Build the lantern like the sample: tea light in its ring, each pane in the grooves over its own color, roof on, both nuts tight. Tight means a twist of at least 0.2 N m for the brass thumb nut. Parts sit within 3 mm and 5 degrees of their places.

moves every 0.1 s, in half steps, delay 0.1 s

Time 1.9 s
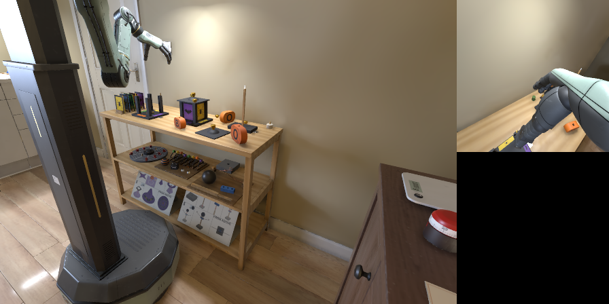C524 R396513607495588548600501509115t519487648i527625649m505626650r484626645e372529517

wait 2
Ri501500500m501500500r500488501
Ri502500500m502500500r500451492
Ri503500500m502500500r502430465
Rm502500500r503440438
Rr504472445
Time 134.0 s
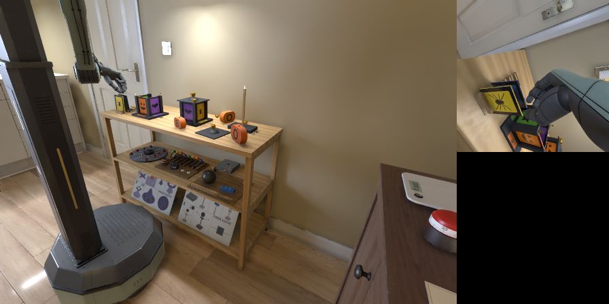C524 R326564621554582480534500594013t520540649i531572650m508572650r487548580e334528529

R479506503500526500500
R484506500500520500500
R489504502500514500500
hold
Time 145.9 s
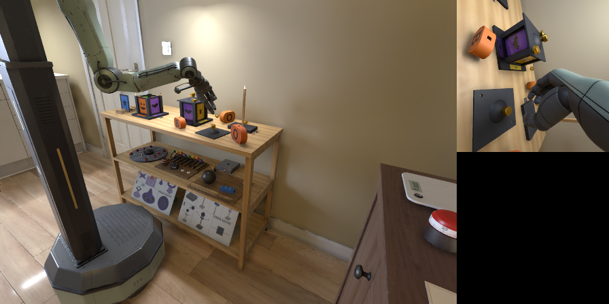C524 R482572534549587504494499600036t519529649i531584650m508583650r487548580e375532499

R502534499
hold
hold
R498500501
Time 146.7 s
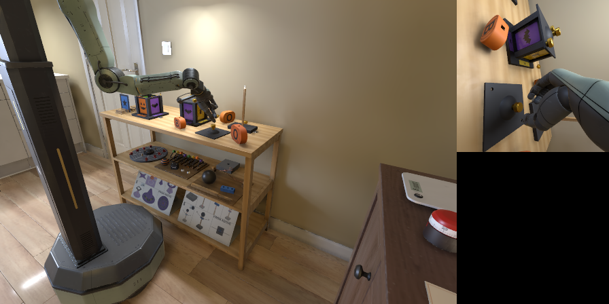C524 R482581533550587504492500600036t519529649i531584650m508583650r487548580e375532499

R496540498
R497532499
R498518501
R500504500
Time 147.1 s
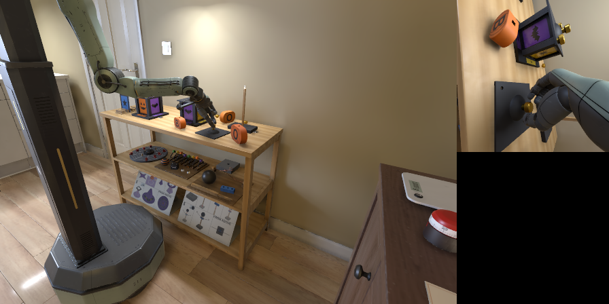C524 R482589533550587505492500600036t519529649i531584650m508583650r487548580e375532499

hold
hold
Rt500503500i500497500m501498500
Rt500506500i500495500m501495500
Ri500495500m500495500
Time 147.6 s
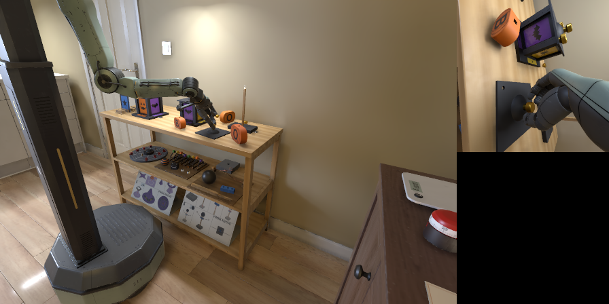C524 R482589533550587504492500600033t519530649i531582650m508582650r487548580e375532499

Rt500505500i500495500m500495500
Rt500504500i500495500m500495500
Rt500504500i500495500m500495500
Rt500500499i500494500m500495500
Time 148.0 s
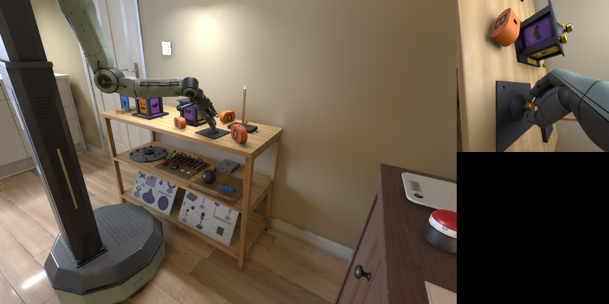C524 R482589533550587504492500600021t520536649i531576650m508576650r487548580e375532499

Rt500502499i500498499m500498499
Rt501513496i499495498m500495497r500501498
Rt502523493i498492497m499492496r500500496
Rt503527491i498489496m499489495
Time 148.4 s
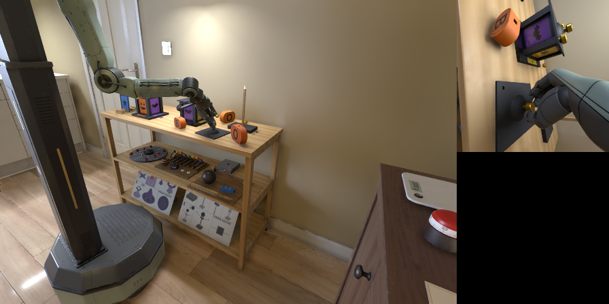C524 R482589533550587504492500600018t520537648i531574650m508574649r487549579e375532499

Rt502525492r500500496
Rr500500497
Rt502523492r500500497
Rr500500497
R500492500
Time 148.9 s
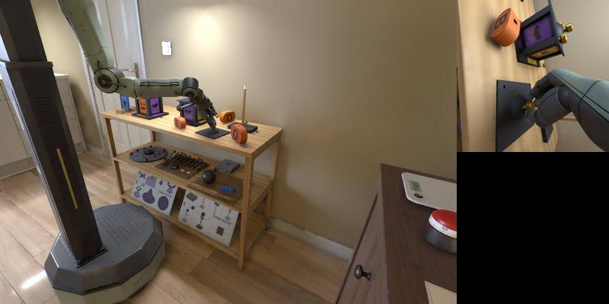C524 R482589533550587505492500600017t520538648i531574650m508574649r487548573e375532499

R498472501r500501497
R497450502
R495424503
R492406507500498500500r500501498
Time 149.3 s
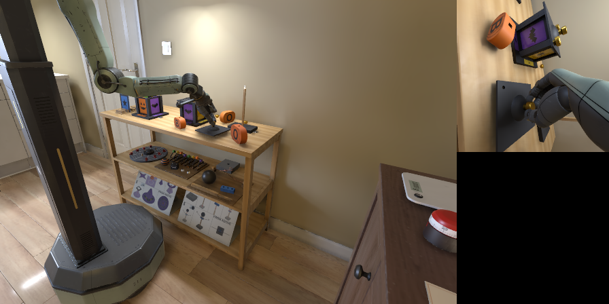C524 R481584533550587504492500600016t520539648i531574650m508574649r487549570e374532499

R486398511
R478398518498498501500
R468400524500496500500r499502499
R458404532
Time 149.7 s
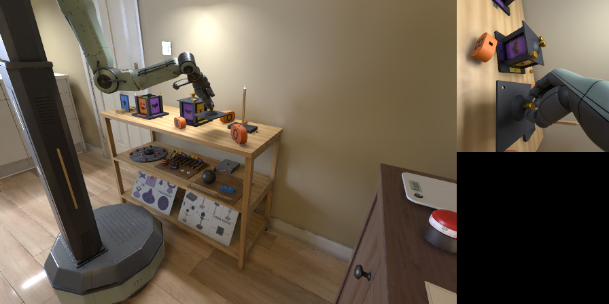C524 R478562535550587505491500600016t520539648i531574650m508574649r487550568e374532499

R449416539500498500500
R440428547
R429442553501498502500
R421454558501496502500
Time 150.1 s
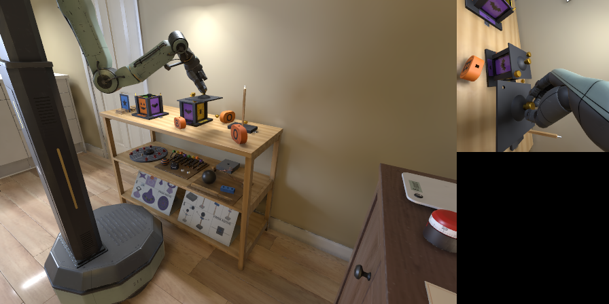C524 R467544543550586505489500599016t520539648i531574650m508574649r486552567e371532501

R416466562
R414478563
R415484564500498500500
R415488564500496500500
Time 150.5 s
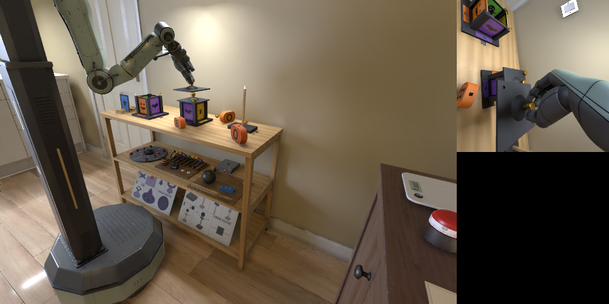C524 R449536557550587506488501599016t520539648i531574650m508574649r486552567e362534502

R415492564
R414496563503496501500
R416498562
R417502561501496502500
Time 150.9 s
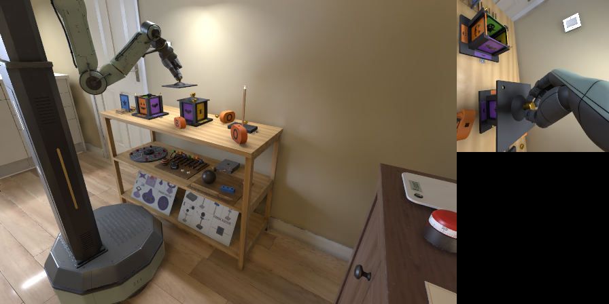C524 R430534571550586506486501599016t520539648i531574650m508574649r486552567e354534500

R419504560
R421506558
R422510557503496501500
R422514557
